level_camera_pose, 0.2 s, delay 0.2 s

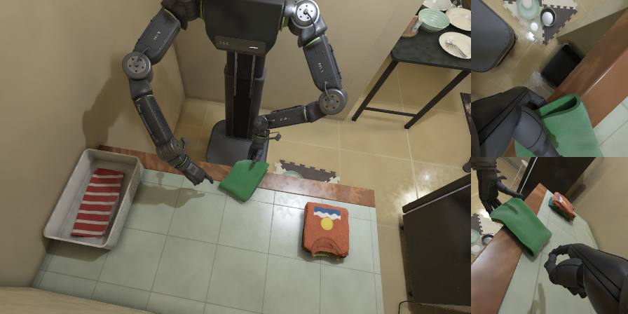R -125 966 405, -2 100 2, 88 3 -48, 0, tips 28 66 79, 24 92 102, 4 34 54, -9 31 50, -19 31 46. L 108 1041 494, -28 21 -94, -5 -98 -20, 65, tips 8 24 96, 18 -54 106, 4 -53 105, -11 -97 100, -26 -92 83. Base. Camera 1909, 2 89 46, 100 -2 0
R469742351498600502588503452000t500500500i500500500m500500500r500500500l500500500 L527760373472521406495402480065t500500500i500500500m500500500r500500500l500500500 B500500500

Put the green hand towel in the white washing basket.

L526760374i500499500
